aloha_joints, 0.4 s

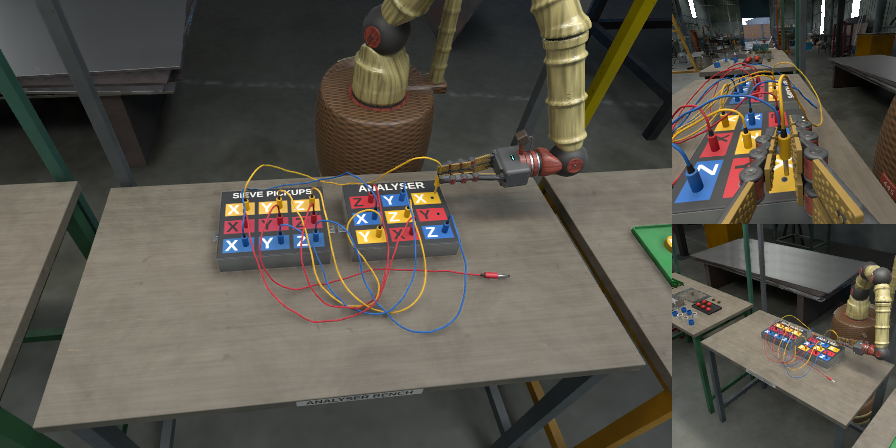R joints -41 31 36 88 -44 97 -17, 427 95 124, -7 -98 -18, -100 7 0, 13. Torso joints 182. Base. Camera 1162 -269 809, -66 10 -75, 11 99 3
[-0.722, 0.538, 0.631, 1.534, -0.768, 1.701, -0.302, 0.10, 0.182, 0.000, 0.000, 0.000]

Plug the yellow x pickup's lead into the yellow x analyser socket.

[-0.718, 0.539, 0.634, 1.537, -0.774, 1.698, -0.298, 0.00, 0.182, 0.000, 0.000, 0.000]
